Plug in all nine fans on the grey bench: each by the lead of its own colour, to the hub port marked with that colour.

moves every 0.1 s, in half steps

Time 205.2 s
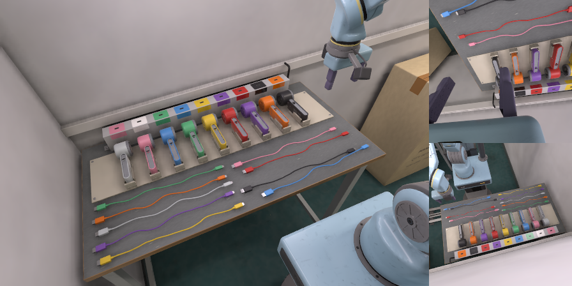C547 R570599385500600500407500464072e585502319

hold
B500505500
B500516500
B500531500
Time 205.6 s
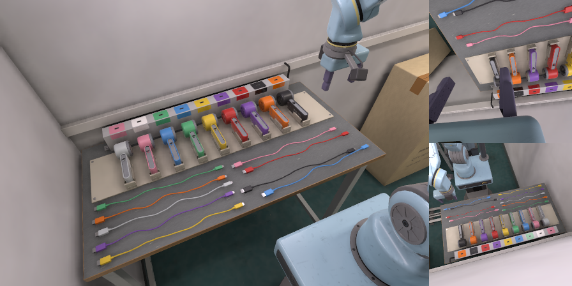C547 R566599384500600500407500464072e582502318

B499544499
B499551499
B500551499
B500545500
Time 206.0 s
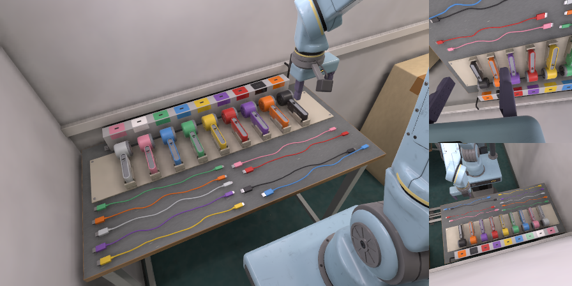C547 R548599376500600500407500464072e563502311

B499535500
B499520500
hold
hold
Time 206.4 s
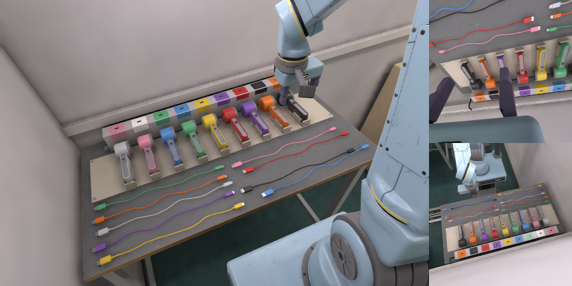C547 R539600372501600500407500464072e553502307

hold
hold
hold
hold
R491506496496492498500
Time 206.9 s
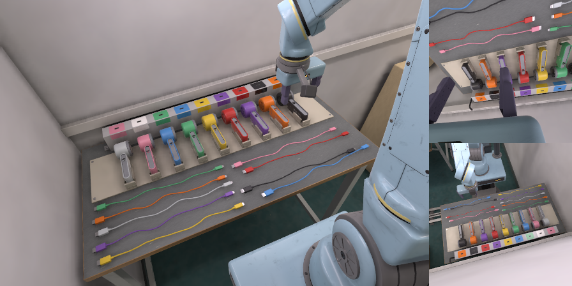C547 R539599373500600500407500464072e554502307

R482514492491484496493
R473522488485474493500
R465528485483466490488
R460532482482462487500
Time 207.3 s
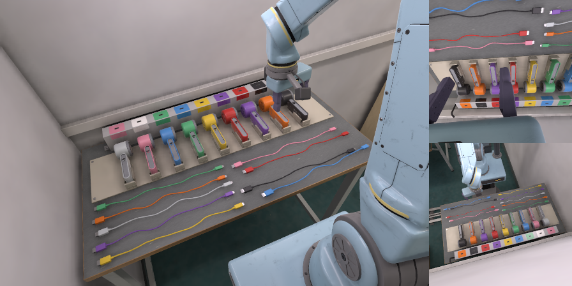C547 R534604370506599491415500447072e551504313

R456534480481460485483
R459534479481460483500
R457534479482458481489
R456534480484460482500
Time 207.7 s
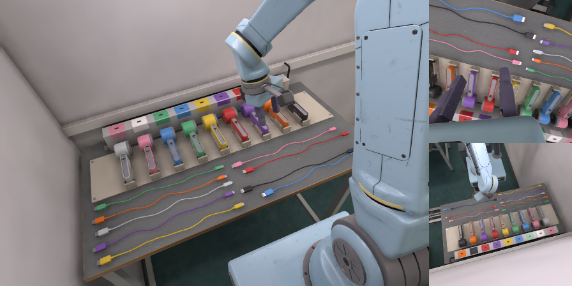C547 R525611366521596482432501426053e543509323

R456536480485458480495
R457536479486458476500
R456534480489458475495
R456536480491458476500
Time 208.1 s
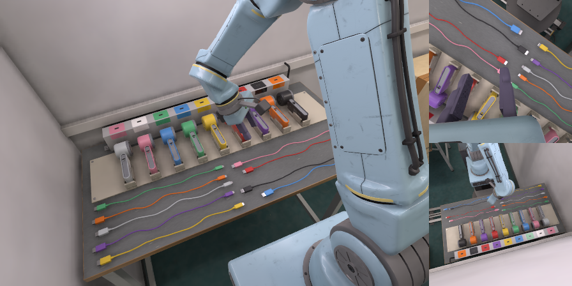C547 R514619361545587482463500407039e530515330

R456536480494456475494
R456536480496456474500
R456536480496458474495
R458538481498460475500
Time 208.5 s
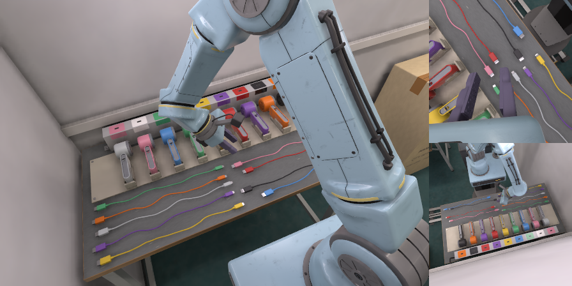C547 R505627357565576497496500400028e514524333

R458544481502458475495
R458554481504458476500
R462564483503462477500
R471572487504472482500
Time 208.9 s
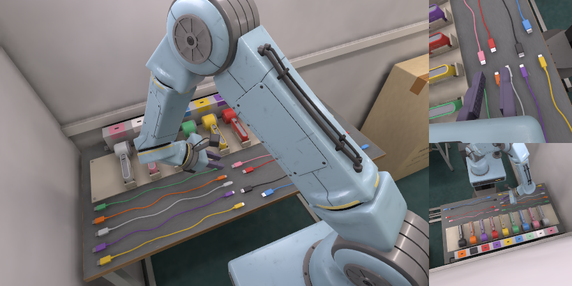C547 R496637354575564518523500403023e495536331

R480572491505480489500
R489556495502488495500
R496536498501496498497
R500518500
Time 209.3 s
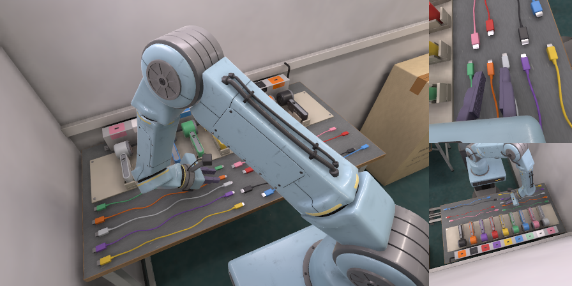C547 R492651352577557529536500407021e486547331

hold
hold
hold
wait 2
R509510510
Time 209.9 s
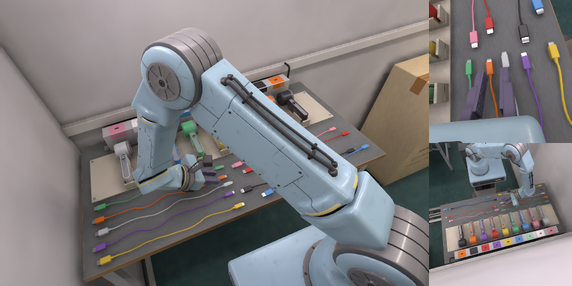C547 R492652352576558529536500407020e485548331

R515520520500502500500
R516526523
R513528519500502500500
R509526510
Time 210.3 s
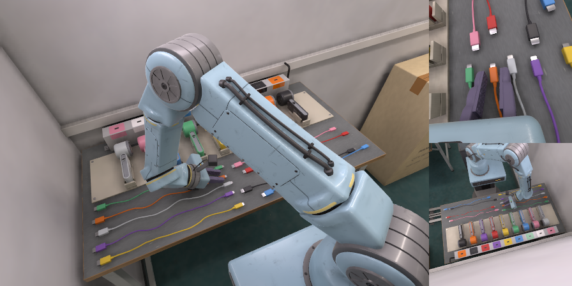C547 R496657356577557528534500406020e485552335

R502520505
R499510502
hold
R499508502500500500490
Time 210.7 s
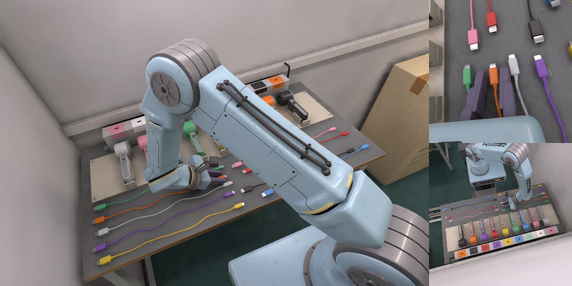C547 R496659357577557528534500406020e484554336

R499508502499500502490
R499508502499498502490
R499508502499498502488
hold
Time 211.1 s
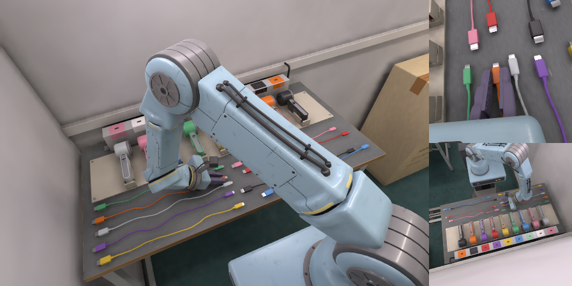C547 R496659357577557528534500406011e484554335

hold
hold
hold
R500498500499500502500
R502484501e514482504
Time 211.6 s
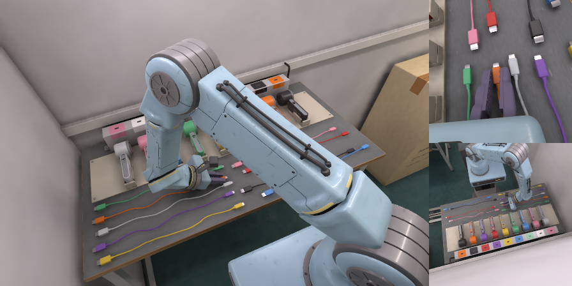C547 R496659357577557528534500406011e485554335

R514458502499502502500
R531442505497504503500
R559450509493506506500
R583468515490510507500
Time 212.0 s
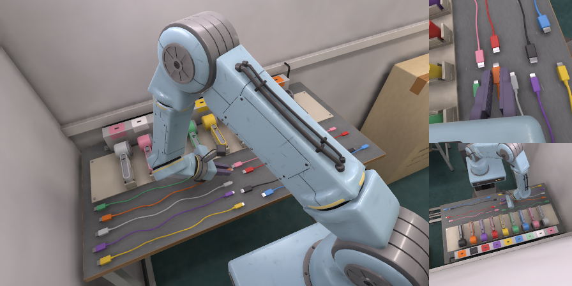C547 R501650358576559526533499405011e493543336

R599478518490512509500
R602484517490512509500
R603486515490514509500
R606486519491514511500
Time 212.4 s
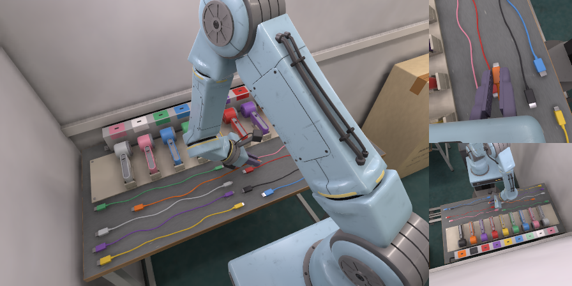C547 R526645362574566512523492403011e510534342

R607486519491514511500
R608486518491512511500
R609484520491514511500e593472513
R612484519491514511500e596474510
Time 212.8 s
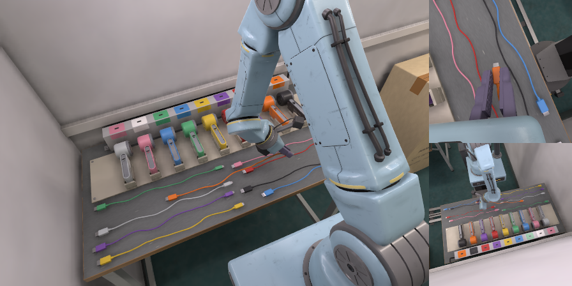C547 R547642365569572501515488402011e529527346

R614484520491514511500
R614484520492516512500
R616484521492516514500
R618484520492516514500
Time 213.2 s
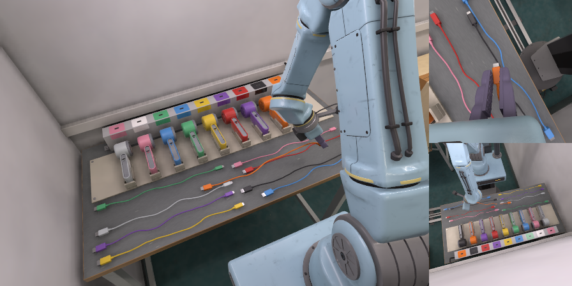C547 R575638370560579486503480402011e550522347

R620484521492516514500
R619484522492516514500
R617484528495522517500
R604484533497528523500
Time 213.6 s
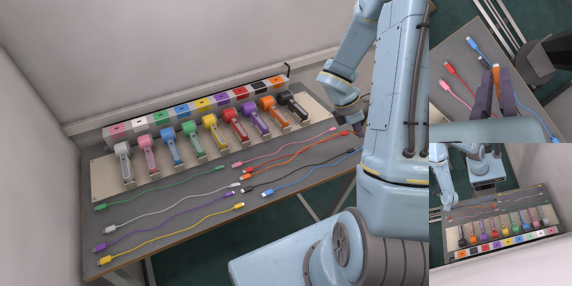C547 R602635375547584474492475404011e569522346

R554486541503536528500
R499488552510542531500
R454492554516542533500
R431494552519542530500
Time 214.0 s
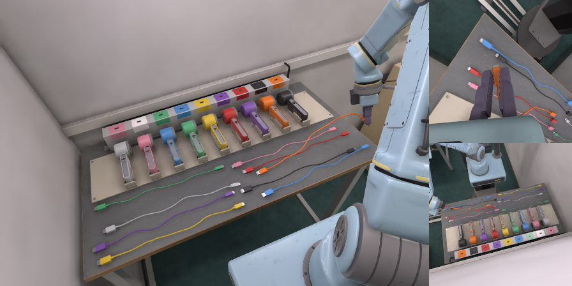C547 R605632385518594470469476408011e582525346

R421496550523542528500
R419496549524540526500
R421496550524538524500
R419496549527538523500
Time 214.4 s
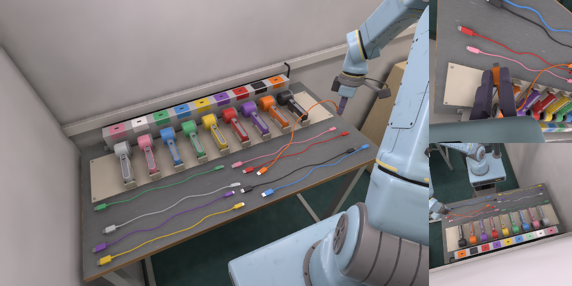C547 R588631396492599486446483417011e584525345

R419498549528538521500
R422496546529536519500
R422498546529536517500
R422498546530536516500
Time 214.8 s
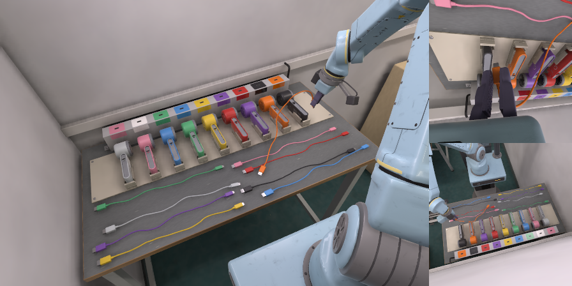C547 R571630407477597512427490433011e583524344

R422498546531534514500
R426498544530532511500
R426502544531532509500
R429510541530530507500
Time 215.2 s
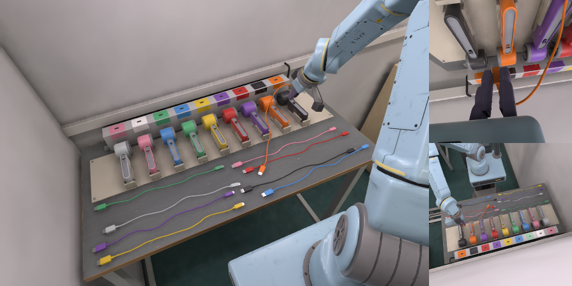C547 R554630418475588539413497451011e579524345

R444526532523522503500
R464540521516514503500
R483538510508508501500
R495526502
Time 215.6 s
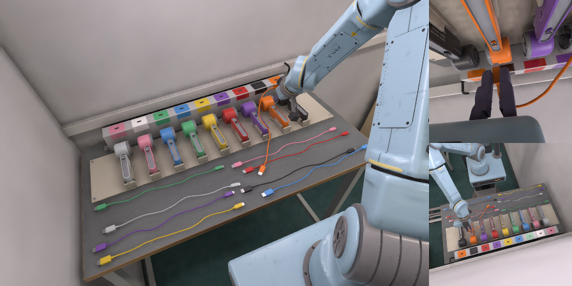C547 R546636423478582553408500462011e577529352

hold
R500504500
hold
hold
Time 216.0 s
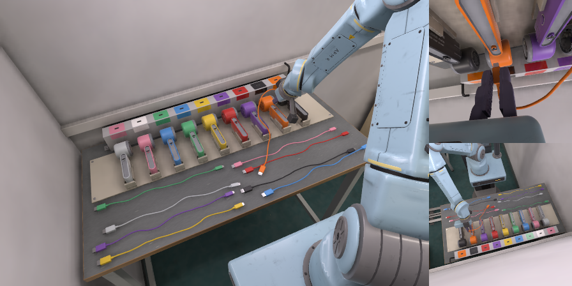C547 R545638423479582553407500463011e577530353

R500508500
R500516500
R500518500
R500518500498500499500
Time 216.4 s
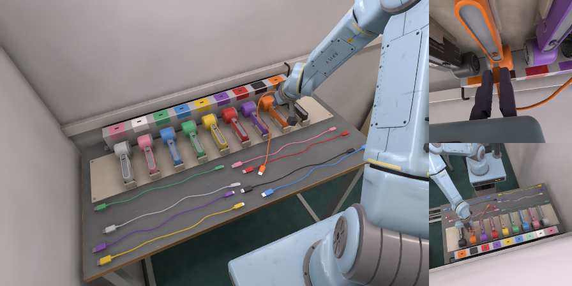C547 R545641423479582553407500463011e578532355

R500514500
R500512500
R500510500
R500510500
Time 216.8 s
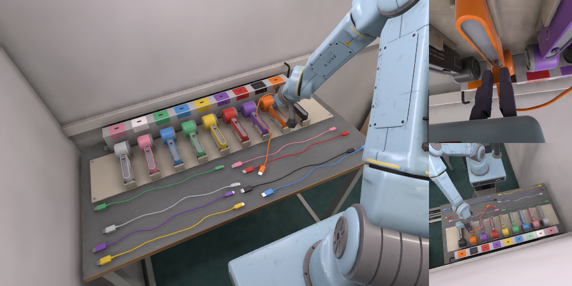C547 R546644423479582553407500463011e578534357

R500514500
R500522500
R500528500
R500532500
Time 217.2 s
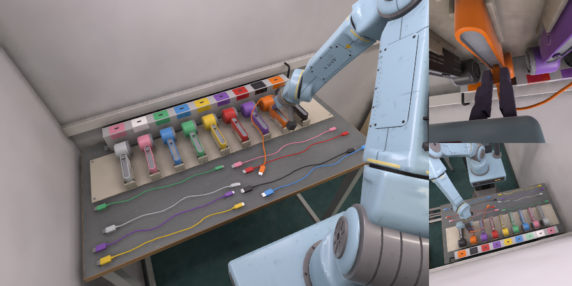C547 R545646423479581554407501462011e580536358

R500526500
R500524500
R500512500
R500498500
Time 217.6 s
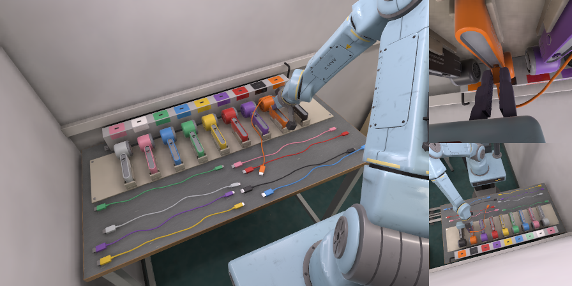C547 R545646423479581554407501462011e580536358

R500496500
hold
hold
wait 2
R500498500
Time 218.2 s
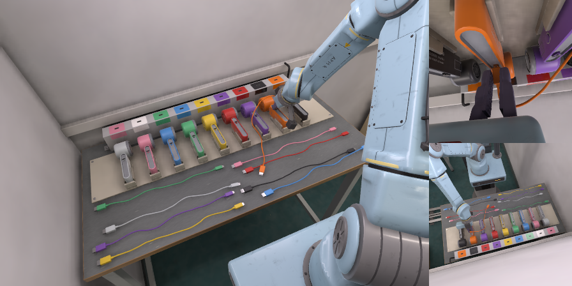C547 R545645423479583552407500463011e578535357

R502496501
hold
hold
hold
R500504500
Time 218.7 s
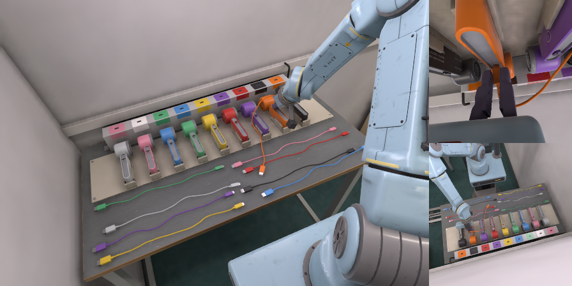C547 R546645423479582552407500463011e579535357

R500506500500500500510
hold
R500500500
hold
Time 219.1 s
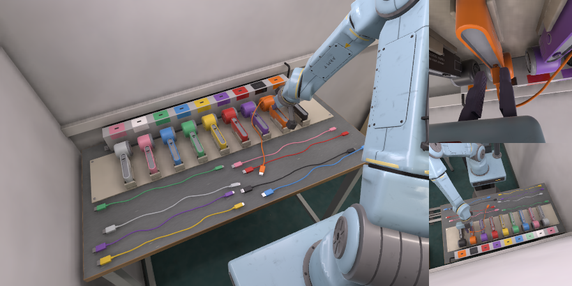C547 R546646423479582552407500463021e579535358

R501498498
R499488493
R498472484498500499500
R499448469489500500500
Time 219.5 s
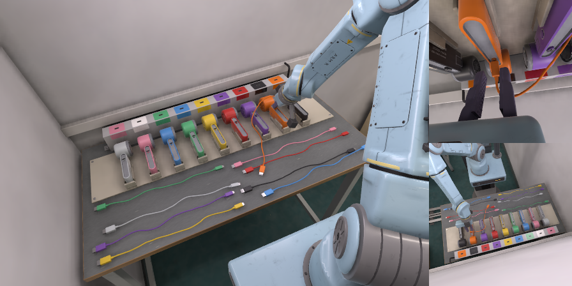C547 R546641421479583551407500463021e578532355

R495430452479502502500
R483430431468504508500
R471446417459506513500
R467464417456508511500
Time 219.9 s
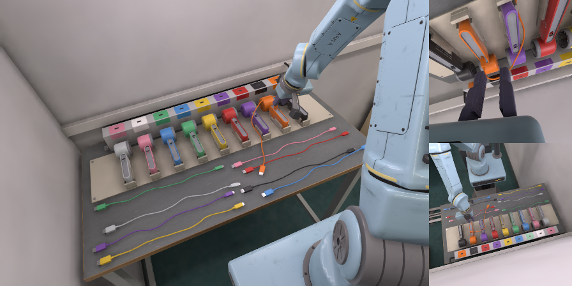C547 R541628405475592530406485468021e567518341

R465476421454510506503
R469488432452512499500
R476498441453512492500
R479506449452512490500
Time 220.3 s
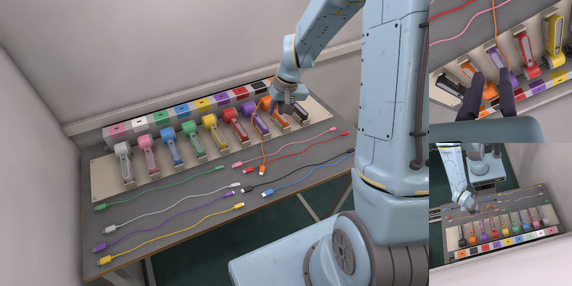C547 R535625391478598499404478484024e554515336

R479512453453514488500
R480516461453516488500
R483518464452516490500
R486518468454518490500
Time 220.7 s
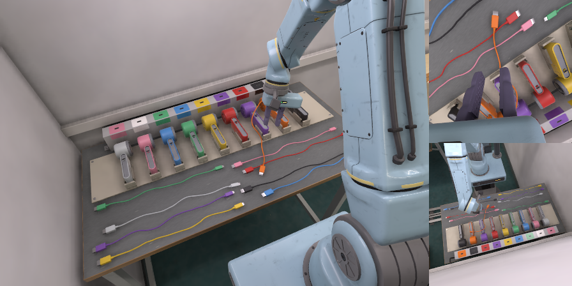C547 R531628382484593467401484503024e547520343

R484520467453518492500
R484520467452520494500
R488524468451520496500
R488534468452522499500
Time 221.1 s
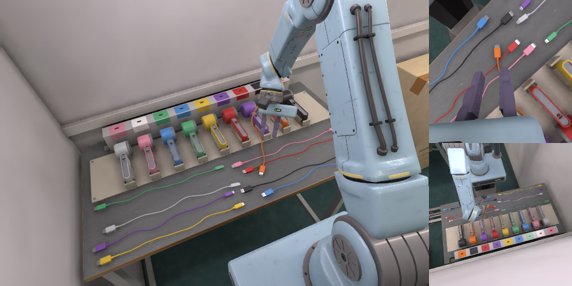C547 R528632376481579442402492521024e544529354

R487546470456522500500
R489560475463518503500
R492570479471514502500
R496560489484508502500
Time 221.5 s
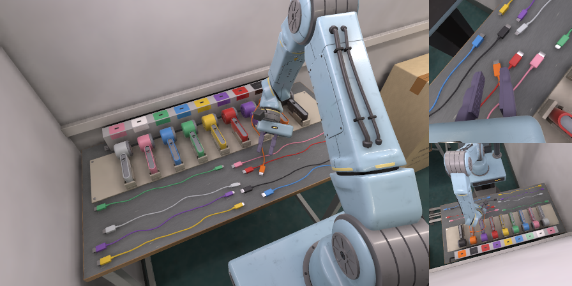C547 R526647370471558424407500536024e545545367

R498540495
R501518498
R500506500500500500500
hold
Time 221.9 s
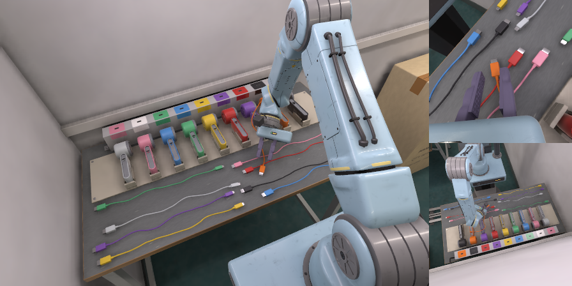C547 R526651369470557424407500537024e545550370

hold
R497512492500498500500
R497524483500494500500
R495530482500494500500
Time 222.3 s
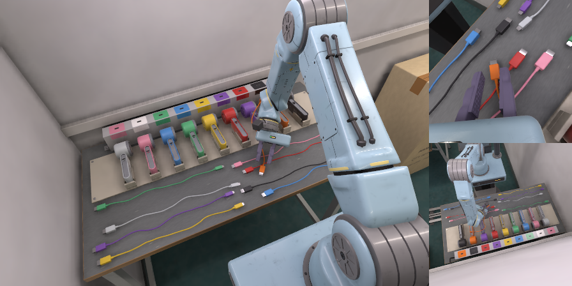C547 R525654367472557423406500534024e544551371

R496532485500494500500
R497526492
R499520497
R500510500
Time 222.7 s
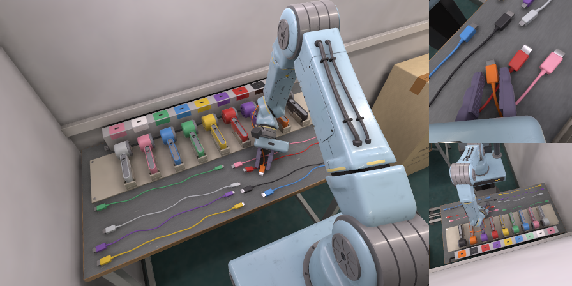C547 R525659366473557422405500532024e543555372

hold
R501506498501500498476
hold
hold
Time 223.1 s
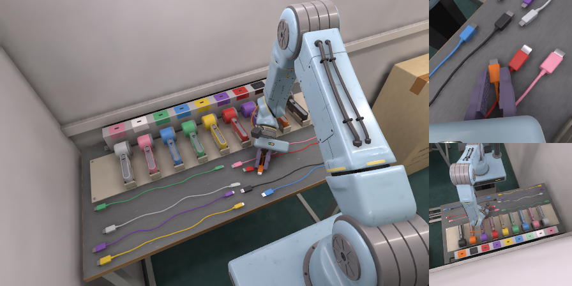C547 R525659366473557422405500532015e542555372

hold
hold
hold
hold
hold
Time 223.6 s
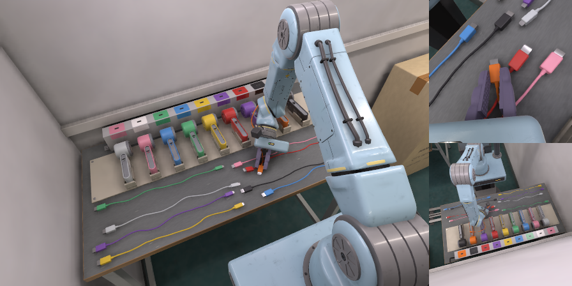C547 R525659366473557422405500532015e543555372

R500494500
R502480501
R502456510503498499500
R507436523504494495500
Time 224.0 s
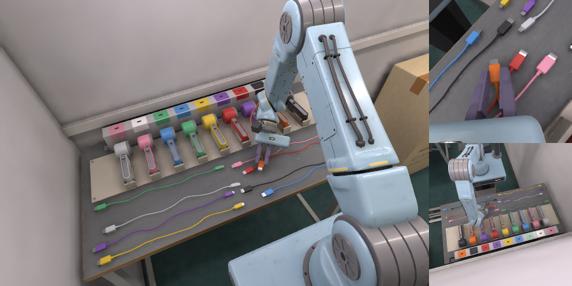C547 R525652367475559423405500531015e543551370

R514432548507490490500
R517438569509486484500
R522444584513480482500
R524446589515478481500
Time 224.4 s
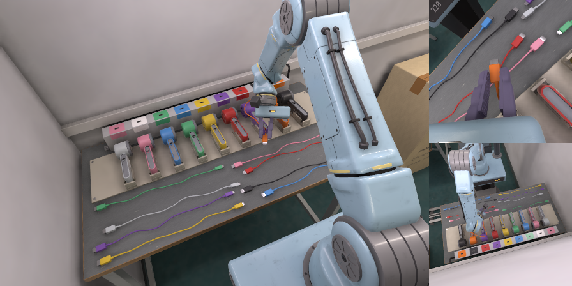C547 R529638383492567426402510520015e541544366

R526450595518478480500
R526450599522476481500
R526456599528472486500
R528462600534472489500
